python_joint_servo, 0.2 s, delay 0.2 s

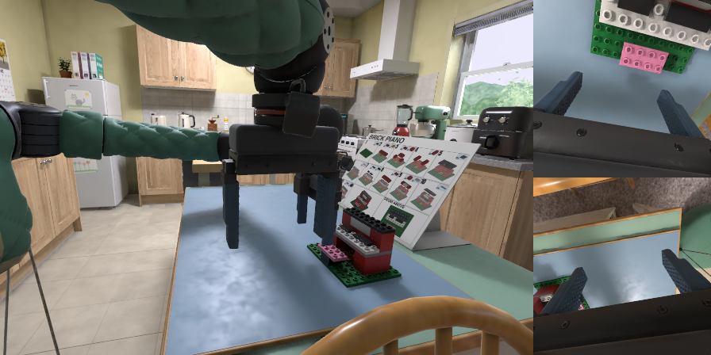R joints 109 35 -100 104 -75 87 133, 746 -72 181, 0 0 -100, -91 -42 0, 100. L joints 81 40 -74 100 84 -101 84, 805 164 86, 1 0 -100, 43 -90 0, 100. Torso joints 513. Camera 761 -355 309, -11 97 -22, 99 12 3
right.servo_j([1.905, 0.609, -1.741, 1.820, -1.307, 1.522, 2.319])
right.gripper.move(0.100)
left.servo_j([1.418, 0.697, -1.286, 1.743, 1.471, -1.765, 1.467])
left.gripper.move(0.100)
torso.move(0.513)

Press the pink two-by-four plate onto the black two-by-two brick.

right.servo_j([1.904, 0.608, -1.743, 1.820, -1.309, 1.521, 2.318])
left.servo_j([1.507, 0.769, -1.303, 1.891, 1.587, -1.792, 1.565])
torso.move(0.514)
